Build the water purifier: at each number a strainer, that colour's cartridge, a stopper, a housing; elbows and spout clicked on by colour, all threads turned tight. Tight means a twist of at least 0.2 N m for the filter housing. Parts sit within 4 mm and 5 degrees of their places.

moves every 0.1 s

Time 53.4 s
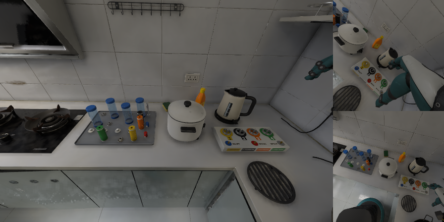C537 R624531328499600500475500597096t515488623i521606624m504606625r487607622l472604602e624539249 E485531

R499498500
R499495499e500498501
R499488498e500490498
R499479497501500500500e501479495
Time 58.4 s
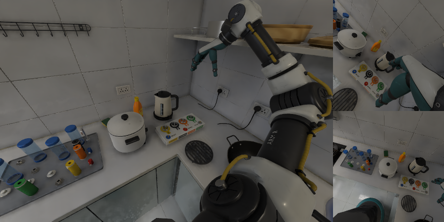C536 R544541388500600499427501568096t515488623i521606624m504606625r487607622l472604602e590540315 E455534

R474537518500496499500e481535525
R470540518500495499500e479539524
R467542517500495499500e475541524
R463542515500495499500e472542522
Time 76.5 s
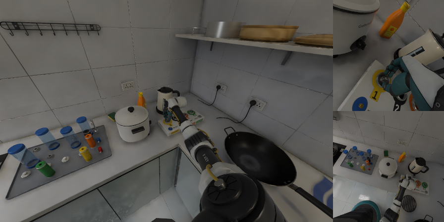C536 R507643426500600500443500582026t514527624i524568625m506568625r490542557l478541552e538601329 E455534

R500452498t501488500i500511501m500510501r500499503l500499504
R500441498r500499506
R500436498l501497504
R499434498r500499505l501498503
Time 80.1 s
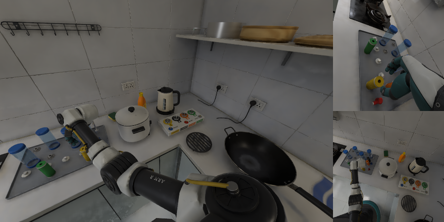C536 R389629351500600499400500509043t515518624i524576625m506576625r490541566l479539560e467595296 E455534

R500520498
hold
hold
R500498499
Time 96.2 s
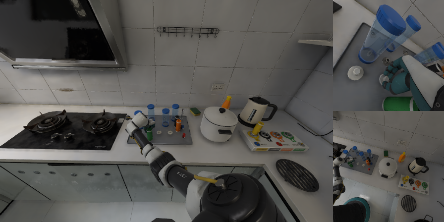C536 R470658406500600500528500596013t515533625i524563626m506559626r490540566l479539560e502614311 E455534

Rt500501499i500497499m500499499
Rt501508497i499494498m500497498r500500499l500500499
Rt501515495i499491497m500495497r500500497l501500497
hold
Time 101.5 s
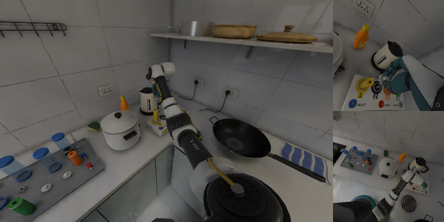C536 R487594426500600500452500587007t516536624i524558625m506557625r490542556l478542551e516582336 E455534

hold
hold
hold
hold
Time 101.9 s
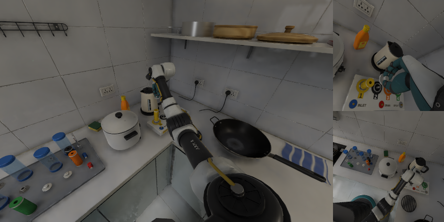C536 R488594427500600500452500588007t516536624i524558625m506557625r490542556l478542551e516582337 E455534

R499510498
R496523498
R494539498500499500500
R493545498
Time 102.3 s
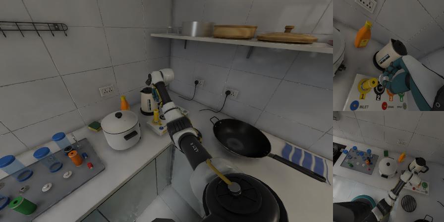C536 R486605427500600500451500587007t516536624i524558625m506557625r490542556l478542551e517586336 E455534

R494543498500499500500
R496532498
R498516498
R499505498
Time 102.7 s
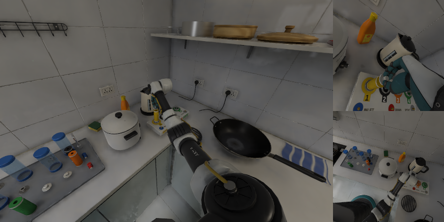C536 R485616426500600500451500587007t516536624i524558625m506557625r490542556l478542551e518592333 E455534

hold
hold
R501500498
R502504497
R502506497
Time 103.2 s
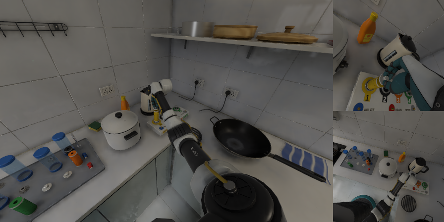C536 R485617426500600500451500587007t516536624i524558625m506557625r490542556l478542551e518593333 E455534

R501505498
R500505498
R500505498
R500503498
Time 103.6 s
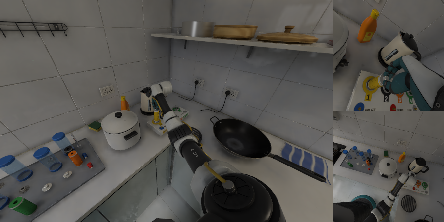C536 R485620426500600500451500587007t516536624i524558625m506557625r490542556l478542551e519594332 E455534

hold
hold
R500498498t500508497i499497499m500496498
Rt500499500i500499500m500499500
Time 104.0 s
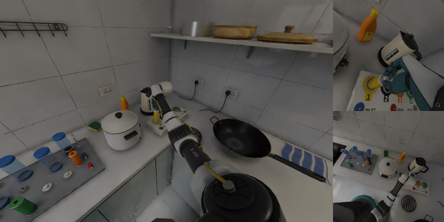C536 R485620426500600500451500587008t515535624i524559625m507558625r490542556l478542551e519594332 E455534

R500497498t500498500i500502500m500502500
R500494498t500496500i500504500m500504500
R500484498t500490500i500511500m500512500r500499502l500499501
R500472498t500482500i500518500m500520500r500497503l501497503
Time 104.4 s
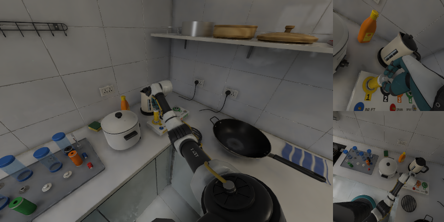C536 R485617426500600500451500587022t515528624i524566625m507565625r490542557l478542551e519593332 E455534

R500458499t500486500i500514500m500515500r500498506l500499504
R501450498m500508500l500499503
R501450498r500500503l501499506
R500458498r500500502
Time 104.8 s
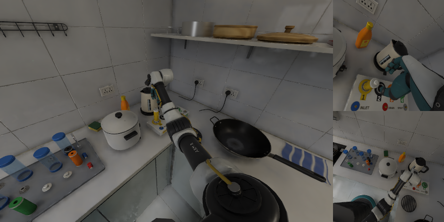C536 R485600426500600500451500587045t515517624i524577625m507577625r490540562l479539557e516586335 E455534

R500474498r500500502
Rr500500502
Rr500500502
Rr500500502
hold
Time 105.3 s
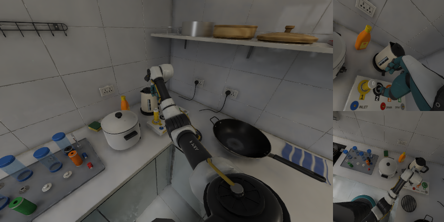C536 R485596426500600500451500587045t515517624i524577625m507577625r490540565l479539559e515582336 E455534

B501501503
B504504513
B508508528
B511512543
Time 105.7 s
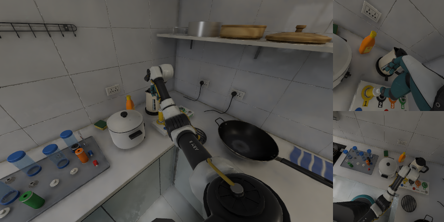C536 R484596426499600500451500587045t515517624i524577625m507577625r490540566l479539559e516582336 E455534

B515516556
B518519565
B519521571
B519522574
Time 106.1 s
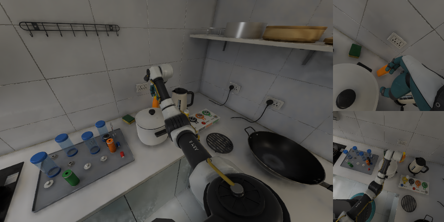C536 R485597426500600500451500587045t515517624i524577625m507577625r490540566l479539559e519582335 E455534

B519522576
B519521573
B517519566
B515516556
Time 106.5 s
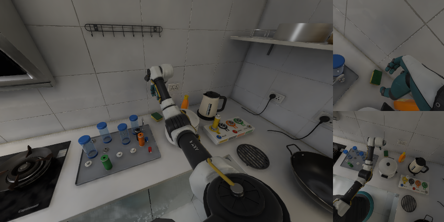C536 R486596426500600500451500587045t515517624i524577625m507577625r490540566l479539559e519583336 E455534

B512512544
B508509531
B504504516
hold
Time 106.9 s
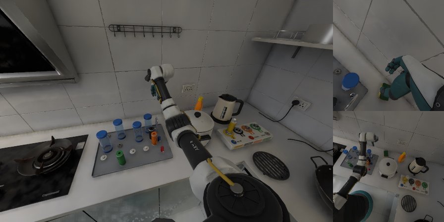C536 R486596426500600500451500587045t515517624i524577625m507577625r490540566l479539559e517583336 E455534

hold
hold
hold
hold
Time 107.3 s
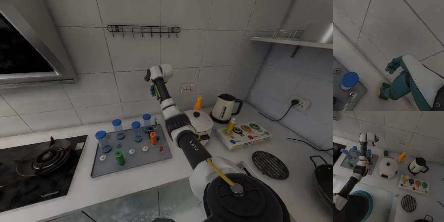C536 R485596426500600500451500587045t515517624i524577625m507577625r490540566l479539559e515582336 E455534

hold
hold
hold
hold
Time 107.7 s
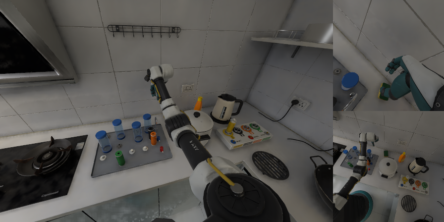C536 R485596426500600500451500587045t515517624i524577625m507577625r490540566l479539559e515582336 E455534

hold
hold
R494507493500496500500t500492500i500508500m500509500
R488517487500492500500t500491500i500509500
R481529480500488500500
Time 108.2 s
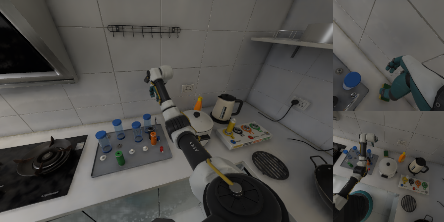C536 R483599424500600500447500585057t515511624i524583625m507583625r490540566l479539559e516585335 E455534

R476535477500485500500
R474539475500483500500
R474539475500483500500
R478532478500486500500
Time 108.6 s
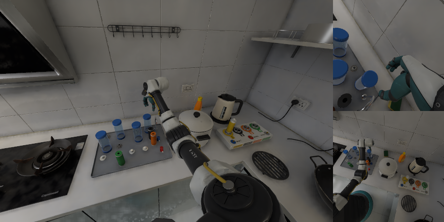C536 R475612417500600500432500574063t515508624i524586625m507586625r490540566l479539559e517596331 E455534

R484523484500490500500
R491512490
R497504495500498501500
hold
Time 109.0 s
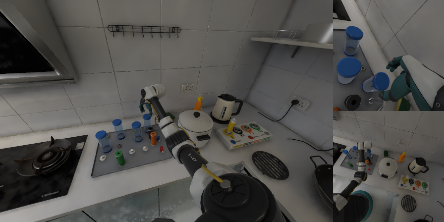C536 R470621412500600500424500565063t515508624i524586625m507586625r490540566l479539559e517600328 E455534

hold
hold
R500505498
R500512497
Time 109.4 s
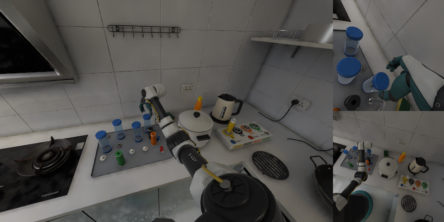C536 R470621412499600500424500565063t515508624i524586625m507586625r490540566l479539559e517600328 E455534

R500519496
R501519497
R500512498
hold
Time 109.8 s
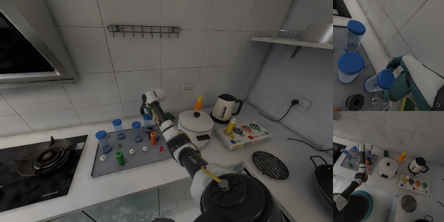C536 R470629411500600500424500565063t515508624i524586625m507586625r490540566l479539559e518603327 E455534

R500499499
hold
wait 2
Rt500506500i500494500m500495500
hold
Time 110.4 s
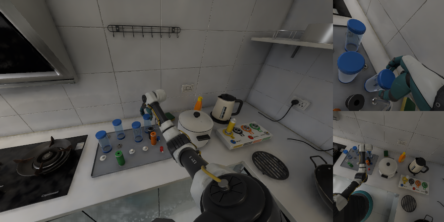C536 R470629412499600500424500565062t515508624i524585625m507585625r490540566l479539559e518603327 E455534

Ri500494500m500495500
Rt500505500i500495500m500495500
Rt500499500i499500500m500495500
Rt499500500i499500500m500499500
Rt500511499i499496500m500497499r500501499l500500499
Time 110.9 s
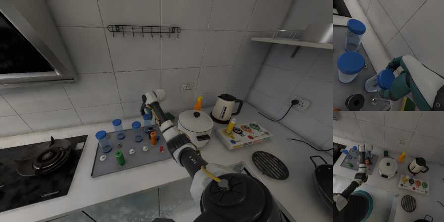C536 R470629412500600500424500565054t515511624i523580625m507579626r490540566l479539559e518603327 E455534

Rt501522497i500490499m499493498r500500497l500500498
Rt502528495i499487498m499488497l501500497
Ri499487498r500500497
R500496498t502526495i499485498m500486497r500500497l501501497
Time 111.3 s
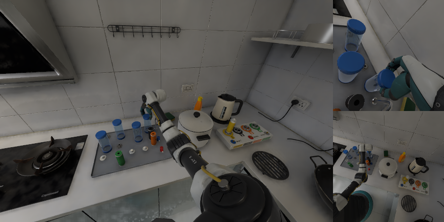C536 R470629412500600500424500565050t515514624i523579625m506579625r490540562l480539557e518603327 E455534

R500488498r500500497
R500479498r500500497l500500498
R500469498r500500497l500500498
R500464498
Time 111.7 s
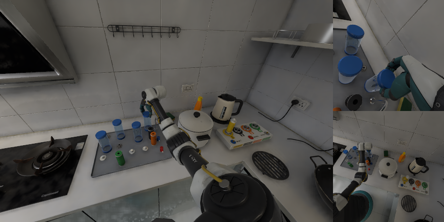C536 R470621411500600500424500565050t515514624i524578625m506578625r490540559l479539554e518601328 E455534

R500454498
R500446498t502527494r500501498l500501498
R500440498
R500438498
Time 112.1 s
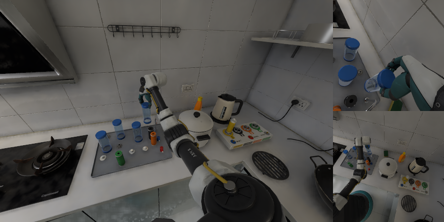C536 R470602411499600500424500565050t515514624i524579625m506579625r491541557l479540552e515593332 E455534

R500438498r499501499l500501499
R500439498
R500439498
R500440498t503527495r500502499l500501500
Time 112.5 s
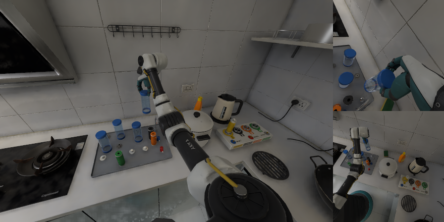C536 R470579411499600500424500565050t515514624i524579625m506579625r490541556l478541551e508579336 E455534

R500445498
R500455498
R500472498
hold
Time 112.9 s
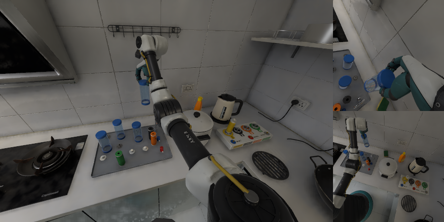C536 R470564412499600500424500565050t516514624i524579625m506578625r490543556l478542551e504565337 E455534

hold
hold
hold
B500500499
B499496492
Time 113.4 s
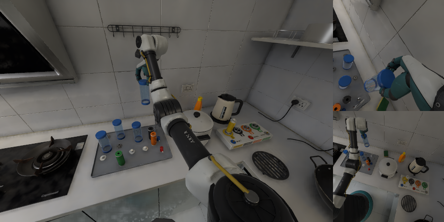C536 R470565411500600500424500565050t516514624i524579625m506578625r490543556l478542551e503565337 E455534

B497489479
B495482464
R506498501500500500500 B492475450
B490469439
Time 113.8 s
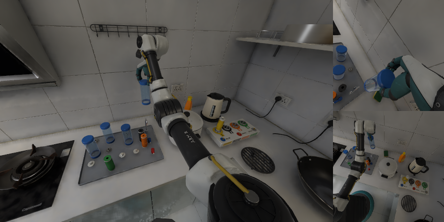C536 R471565412500600500424500565050t516514624i524579625m506578625r490543556l478542551e505565338 E455534

B488465431
B487463426
B487463424
B488465427
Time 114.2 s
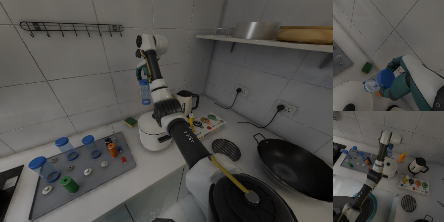C536 R470565411500600500424500565050t516514624i524579625m506578625r490543556l478542551e503565336 E455534

B489468433
B491472442
B493477453
R498498497 B495483467
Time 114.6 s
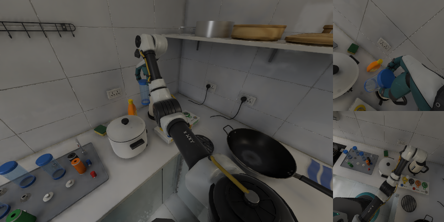C536 R469564411500600500424500565050t516514624i524579625m506578625r490543556l478542551e502565336 E455534

B497491483
hold
hold
hold
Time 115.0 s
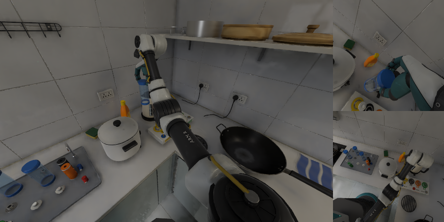C536 R469564411500600500424500565050t516514625i524579625m506578625r490543556l478542551e502565337 E455534

hold
hold
Rt501527494i498485498m500488497
hold
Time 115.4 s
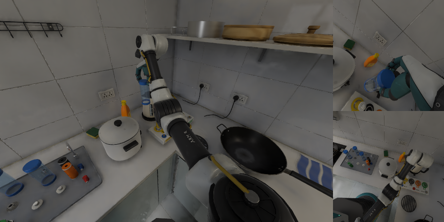C536 R470565412500600500424500565050t516514624i524579625m506578625r490543556l478542551e503565337 E455534

hold
R500499497
R507504496500497500500
R516511495500493500500
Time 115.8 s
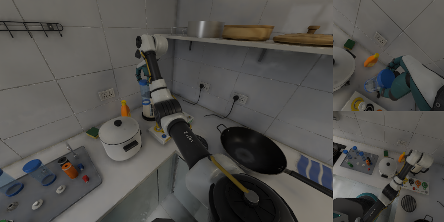C536 R471565411500600500423500564050t516514624i524579626m507578625r490543556l478542551e504566337 E455534

R526519493500488500500
R532524492500485500500
R535527491500484500500
R534526490500484500500
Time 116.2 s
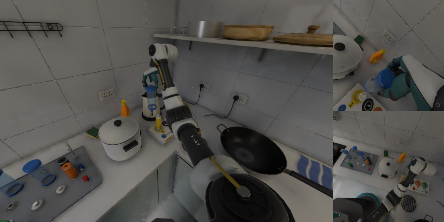C536 R481574409500600500413500550050t516514624i524579626m507578625r490543556l478542551e517575339 E455534

R528522491500486500500
R520515493500490500500
R510507496
R503501497500498500500
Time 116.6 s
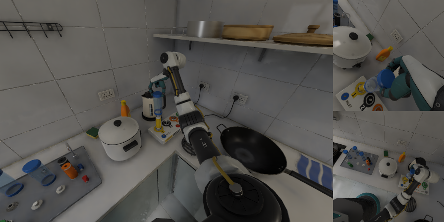C536 R490582407500600500407500537050t516514624i524579626m507578625r490543556l478542551e529580339 E455534

hold
R500498498
hold
hold
hold
